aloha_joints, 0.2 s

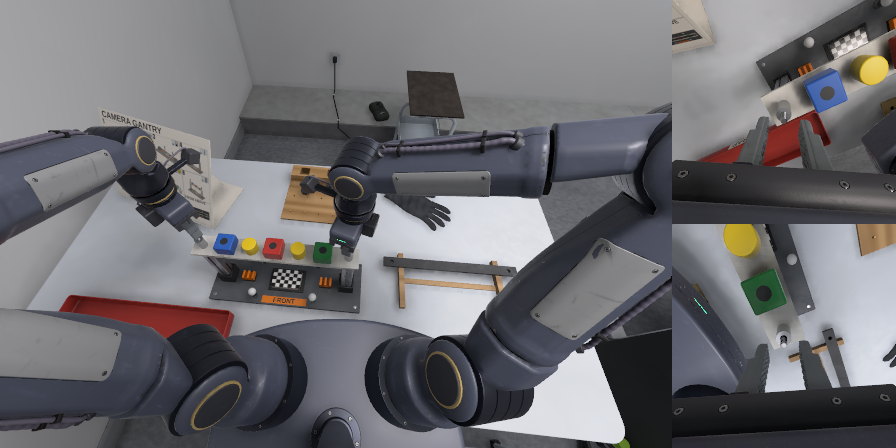R joints -5 24 44 116 -33 66 0, 308 -29 285, 0 0 -100, 93 -38 0, 32. L joints -38 1 -49 115 -22 61 -38, 342 319 287, 0 0 -100, -61 -79 0, 32. Torso joints 539. Base. Head 0 58. Camera 41 1 788, 53 0 -85, 0 -100 0
[-0.656, 0.020, -0.847, 2.015, -0.381, 1.072, -0.670, 0.29, -0.088, 0.427, 0.776, 2.029, -0.576, 1.153, 0.007, 0.29, 0.539, 0.000, 0.000, 0.000, 0.002, 1.011]

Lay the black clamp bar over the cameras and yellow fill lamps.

[-0.677, -0.022, -0.819, 1.970, -0.401, 1.166, -0.642, 0.29, -0.040, 0.375, 0.793, 2.019, -0.539, 1.187, -0.070, 0.45, 0.539, 0.000, 0.000, 0.001, 0.002, 1.009]
